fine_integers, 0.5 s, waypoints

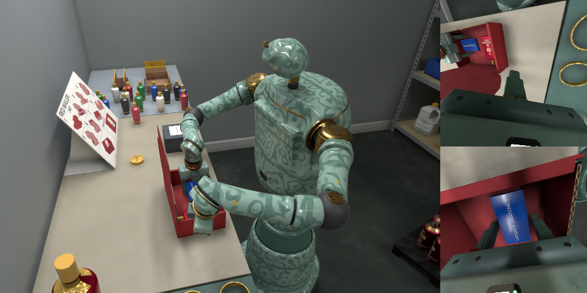R 439 -49 21, 2 0 -100, -99 10 -2, 67. L 522 268 177, -4 -42 -91, 43 81 -40, 0. Base. Camera 731 879 875, -33 -76 -56, -92 39 1
43930,-4851,2103,-20965,23215,-238,6733,52173,26814,17653,6727,29395,-6662,0,0,0,0

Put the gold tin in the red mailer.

43794,-5515,10945,-20748,23381,-235,6733,52171,26794,17664,6727,29403,-6665,14,6,0,0
